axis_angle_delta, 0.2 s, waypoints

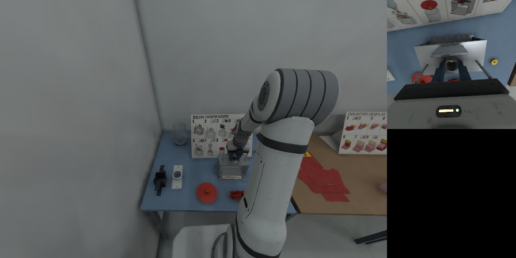R 469 -112 128, 1 0 -100, -7 -100 0, 32. Base. Camera 9 146 728, 78 -4 -63, -5 -100 0

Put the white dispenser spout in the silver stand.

position: 0.0 0.0 -0.5; rotation: -0.27 -0.96 0.00 0.1; gripper: 0.0
base: 0.0 0.0 0.0
